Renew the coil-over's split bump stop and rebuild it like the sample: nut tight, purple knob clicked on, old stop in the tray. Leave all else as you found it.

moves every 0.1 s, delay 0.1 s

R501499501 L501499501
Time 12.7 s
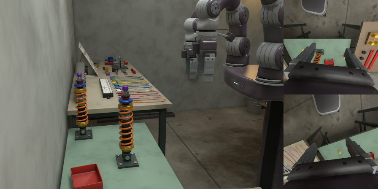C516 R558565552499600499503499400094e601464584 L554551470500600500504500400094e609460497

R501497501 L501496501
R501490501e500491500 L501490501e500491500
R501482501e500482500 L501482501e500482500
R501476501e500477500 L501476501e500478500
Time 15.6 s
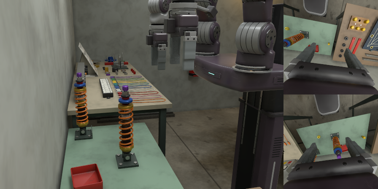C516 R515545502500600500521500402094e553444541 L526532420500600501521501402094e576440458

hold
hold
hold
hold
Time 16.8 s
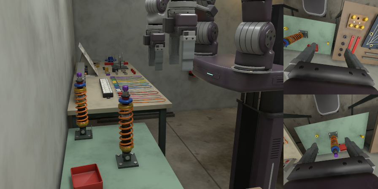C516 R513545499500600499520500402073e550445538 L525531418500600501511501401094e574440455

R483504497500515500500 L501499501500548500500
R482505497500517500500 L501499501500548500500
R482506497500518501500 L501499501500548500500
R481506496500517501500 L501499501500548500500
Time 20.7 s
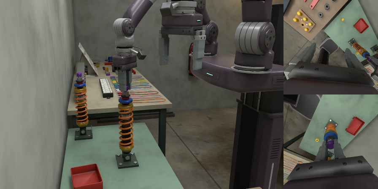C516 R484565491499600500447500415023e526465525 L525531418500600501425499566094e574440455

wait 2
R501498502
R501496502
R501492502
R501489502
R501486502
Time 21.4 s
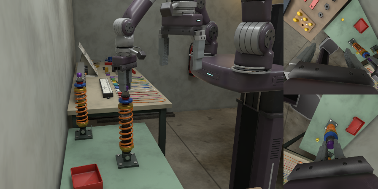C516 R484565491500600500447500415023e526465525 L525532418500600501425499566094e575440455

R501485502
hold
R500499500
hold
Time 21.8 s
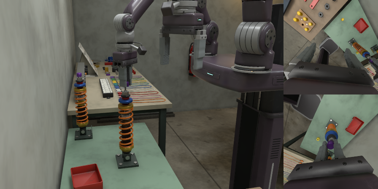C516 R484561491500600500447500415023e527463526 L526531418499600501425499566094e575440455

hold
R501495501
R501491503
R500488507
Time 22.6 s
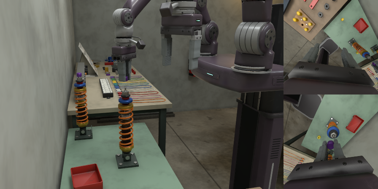C516 R483556497500600500447500415023e529459530 L525532419500600501425499567058e574440455

R492505545 L485509530500504500500
R493511543 L483510533500505500500
R494516539 L483510532500504500500
R494522535 L483511532500504500500
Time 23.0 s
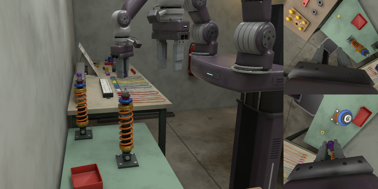C516 R480558515500600500447500415023e527457539 L518536430500600500429500571044e571441458

R495527532 L483511531500504501500
R496533529 L482511532501505501500
R496537525 L482510532501505501500
R497541523 L483510532500504500500
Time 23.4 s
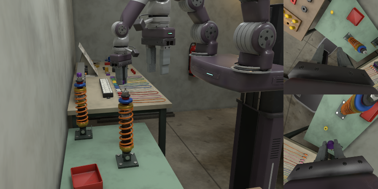C516 R477570529500600500447500415023e521462544 L511541444500600500434501575044e565443461

R497544521 L483511532500504500500
R497545520 L482511532501504501500
R497546520 L482511531501504501500
R497546521 L483511531500505501500
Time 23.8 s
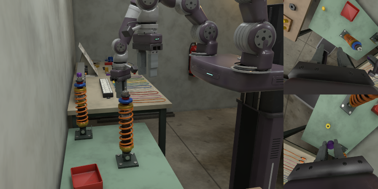C516 R475589538500600500447501415023e511473547 L503546458501600499439501579044e558446466

R498545521 L483511532500505501500
R498545520499500501500 L483510532501504500500
R497545520 L482510531501504500500
R497545520 L482511531501504501500
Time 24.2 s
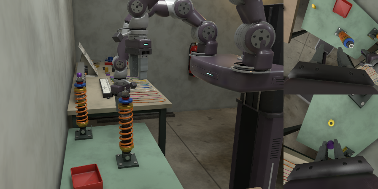C516 R473609547500600500447500415023e503489552 L496551471501600499444501583044e551450471

R497545520 L483511531500504501500
R497543519 L484510530500504500500
R498539517 L485509527
R499529512 L489506520501501501500
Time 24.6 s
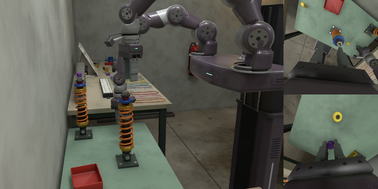C516 R472628556500600500447500415023e498507558 L488556485501600499449502586044e543456478

R499518508 L493504512
R500507503 L498501505
hold
R501499499
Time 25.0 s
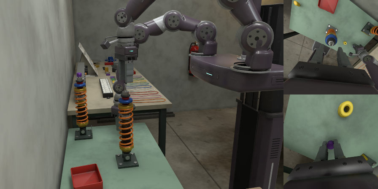C516 R471637560500600500447500415023e498516561 L484558491501600499450501587044e540459481

hold
hold
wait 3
R501498498 L502499498
L502499497
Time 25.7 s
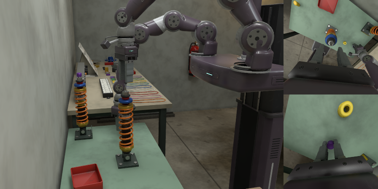C516 R471637560500600500447500415023e498516561 L484558491500600500450501587044e540459481

hold
hold
hold
R500502500 L500503500500503500494
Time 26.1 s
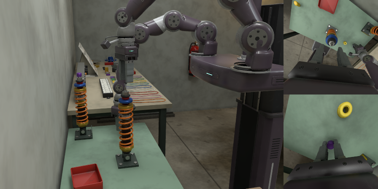C516 R471637560500600500447500415023e498516561 L484558491500600500450501587044e540459481

R500505500 L500507500500506500500
R501508500 L500513499500510500500
R501508499 L500517499500512500500
R501507499 L500517499500513500500
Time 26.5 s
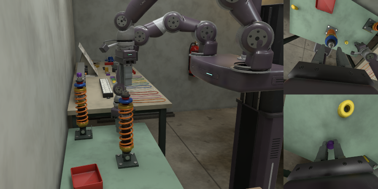C516 R471640560500600500447500415023e498518561 L484562491501600499460501592038e539461481

R501504500 L500516500500513500500
L501514500500510500500
L501511499500507501500
R501499499 L501507499500504501500
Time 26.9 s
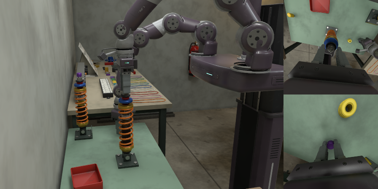C516 R471642560500600500447500415023e498521561 L483569491501600499476501597038e536465482

L502504499
hold
L501500500
R501499500500500500523 L501499500501500500462
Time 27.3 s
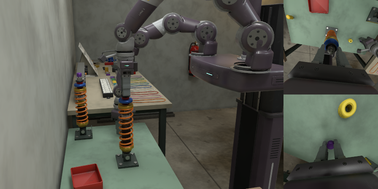C516 R471642560500600500447500415023e498521561 L484571491500600499478501598038e535466482

hold
L501499499500500500500
hold
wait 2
R501494499 L501499499500478500500
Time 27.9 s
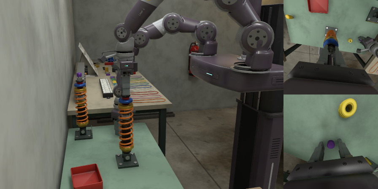C516 R471642560500600500447500415046e498521561 L484571491500600500478500598021e535466482

R501489499 L501499499500455500500
R501482500 L501499499500446501500
R500477500 L501498499499445501500
R500476499 L501498498499446501500
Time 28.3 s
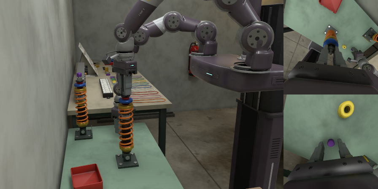C516 R471638560499600500447499415046e498517561 L484571491501600500432500574021e535466482

R501478499 L501498498499446501500
R501484499 L502498498499446501500
R501490499 L502498498499446501500
R501495499 L502498498499446501500
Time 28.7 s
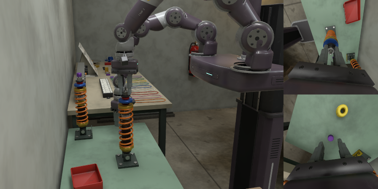C516 R471630560499600500447499415046e498508561 L483571491500600500400500502021e535466482

R502497500 L502498498499445501500
L502498498499446501500
L502498498499446501500
L502498499499446500500
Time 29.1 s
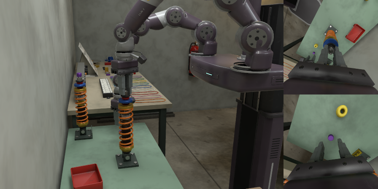C516 R471628560500600500447500415046e498507561 L483571491500600500430500429021e535466482

L502497499499446500500
L502497499499446501500
L502497499499445501500
L502497499499446501500
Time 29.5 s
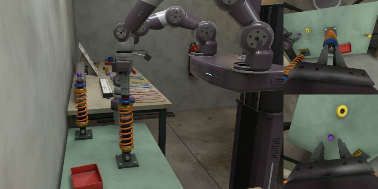C516 R471628560500600500447500415046e498507561 L483571491501600500503500400021e535466482

L502497499499446500500
L502497499499446500500
L502497499499446501500
L502497499499446501500
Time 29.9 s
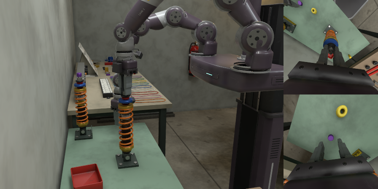C516 R471628560500600500447500415046e498507561 L483571491501600500574500433021e535466481

L502497499499446500500
L502497499499446500500
L502496499499445500500
L502496499499445500500
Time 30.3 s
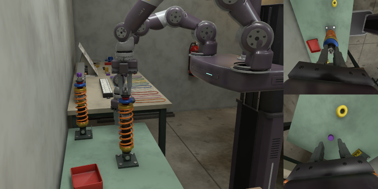C516 R471628560500600500447500415046e498507561 L483571491501600500600499507021e535466481

L502496499499446500500
L502496499499446501500
L501496499499449500500
L501496499499468500500
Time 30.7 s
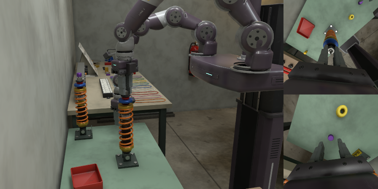C516 R471629560500600500447500415046e498507561 L484571491500600500563499578021e535466481

R501499499
hold
hold
L501496499499500500510
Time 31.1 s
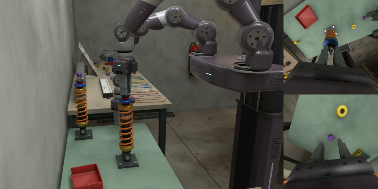C516 R471629560500600500447500415046e498507561 L484571491501600500539500592021e535466481

L501496499499500500509
L503499499499504500500
L502501499500523500500
L502500499500543499500
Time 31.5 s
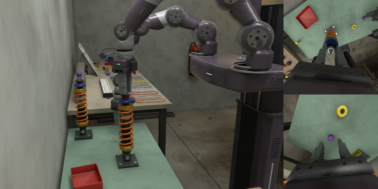C516 R471628560500600500447500415046e498507561 L484570491500600499541500591030e536466482

L502500499500552499500
L501500500500554500500
L501499500500553500500
L501499499500554499500
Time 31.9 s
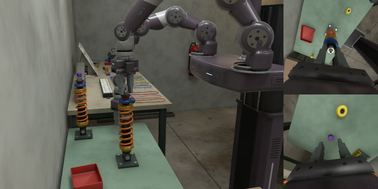C516 R471629560500600500447500415046e498507561 L484570491500600499590500543030e535466482

L502499499501554499500
L502500499501554500500
L501499499500554500500
L501499500500554500500
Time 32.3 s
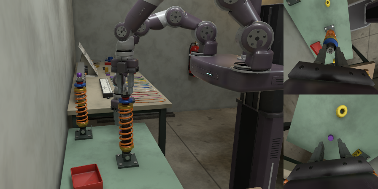C516 R471629560500600500447500415046e498507561 L484570491500600500594500465030e536466481

L501499500500554499500
L501500499500554499500
L501500499500554500500
L501499499500554500500
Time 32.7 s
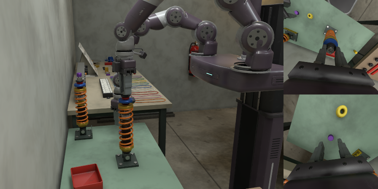C516 R471629560500600500447500415046e498507561 L484571491501600499539499408030e535466482

L502499500500554499500
L501499500500554499500
L501499500500554500500
L501499499500554500500
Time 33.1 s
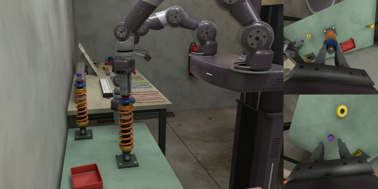C516 R471629560500600500447500415046e498507561 L484571491501600499461500408030e535466482

L502499499500554499500
L501500499500554499500
L501500499501554500500
L501499499501554500500
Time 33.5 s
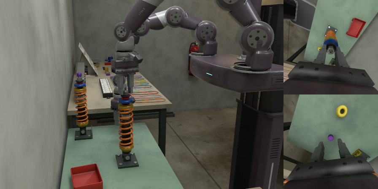C516 R471629560500600500447500415046e498507561 L484571491501600499407500464030e535467482

L501499500500554500500
L501499500500554500500
L502499500500554500500
L502499499500550500500
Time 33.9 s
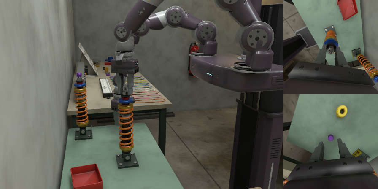C516 R471629560500600500447500415046e498507561 L484571491500600500410501543030e535467482

L501500499500532500500
hold
hold
L501499499500500500470
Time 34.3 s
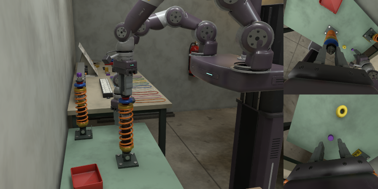C516 R471629560500600500447500415046e498507561 L484571491500600499440501580030e535467482

hold
hold
L502499499
L502499499500496500500
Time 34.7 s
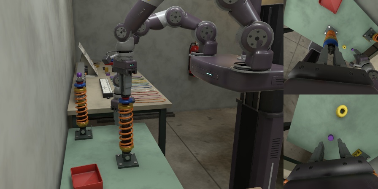C516 R471629560500600500447500415046e498507561 L483571491500600500440501580021e535467482

L502498499500477500500
L502498499500457500500
L502498499500448501500
L502498499500446501500
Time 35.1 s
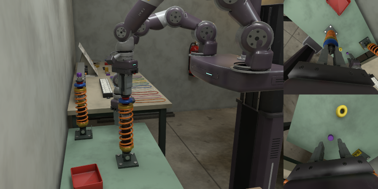C516 R471629560500600500447500415046e498507561 L483571491501600500418501557021e535467482

L502498499500446500500
L502498499500446500500
L502498499500446501500
L502498499500446501500
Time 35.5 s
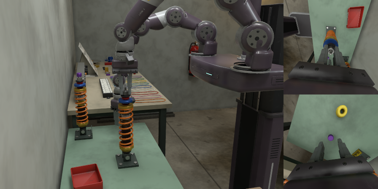C516 R471629560500600500447500415046e498507561 L484571491501600500402500480021e535467481

L502498499499446501500
L501498499499446501500
L501497499499446501500
L501497499499445501500
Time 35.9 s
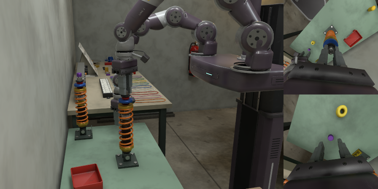C516 R471629560500600500447500415046e498507561 L484571491501600500446500416021e535467482

L501497499499446501500
L501497499499446501500
L501497499499446501500
L501497499499446501500
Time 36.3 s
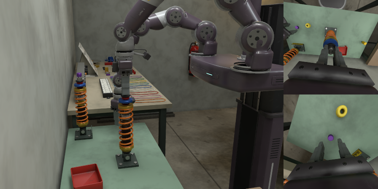C516 R471629560500600500447500415046e498507561 L484571491501600500524500403021e535467481

L501497499499446501500
L501497498499446501500
L501497498499446501500
L502497498499446500500
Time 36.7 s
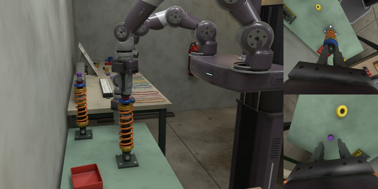C516 R471629560500600500447500415046e498507561 L484571491501600501587500450021e536467481

L502496498499446500500
L502496498499446500500
L502496498499446500500
L502496498498445500500
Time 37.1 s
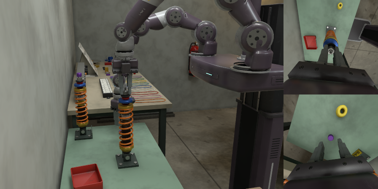C516 R471629560500600500447500415046e498507561 L483571491500600501596499528021e536466481

L502496498498446500500
L502496499499450500500
L502496499499468500500
L502496499499488500500
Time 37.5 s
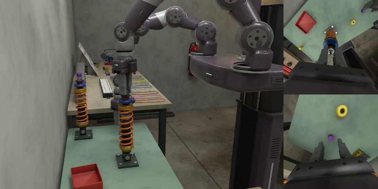C516 R471629560500600500447500415046e498507561 L483571491500600500548500588021e536466481

hold
hold
L502496499499500500510
L502496499499500500509
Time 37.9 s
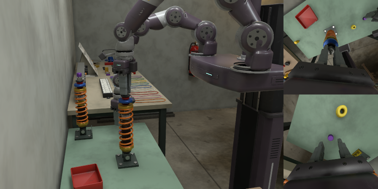C516 R471629560500600500447500415046e498507561 L483571491500600500538500592021e536466481

L503498499499504500500
L502500499500523500500
L501500499500543499500
L501500499500552499500
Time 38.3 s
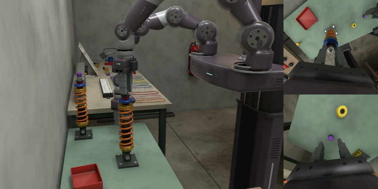C516 R471628560500600500447500415046e498507561 L484570491500600500550500586030e536466481

L501500499500554500500
L501499499500554500500
L502499499500554499500
L501499500500554499500
